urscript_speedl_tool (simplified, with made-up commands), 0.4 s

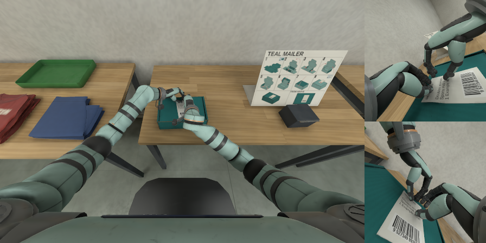R 23 495 427, -3 84 55, -4 -55 84, 16, tips 13 25 105, 17 54 105, 3 53 106. L -2 502 455, 51 86 5, -67 43 -61, 3, tips 13 -32 103, 17 -48 105, 4 -47 105. Base. Head 0 52. Camera 596, 0 84 53, 100 0 0

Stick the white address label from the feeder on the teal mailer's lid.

right: speedl(in_tool([-0.002, -0.036, 0.002, 0.00, 0.00, 0.00]), a=5)
right: rq_move(204)
right: set_thumb([0.000, 0.000, 0.000])
right: set_index([0.000, 0.000, 0.000])
right: set_middle([0.000, 0.000, 0.000])
left: speedl(in_tool([0.001, 0.000, 0.000, 0.00, 0.00, 0.00]), a=5)
left: rq_move(171)
left: set_thumb([0.000, 0.000, 0.000])
left: set_index([0.000, 0.000, 0.000])
left: set_middle([0.000, 0.000, 0.000])
set_base([0.000, 0.000, 0.000])
set_head([0.00, 0.00])
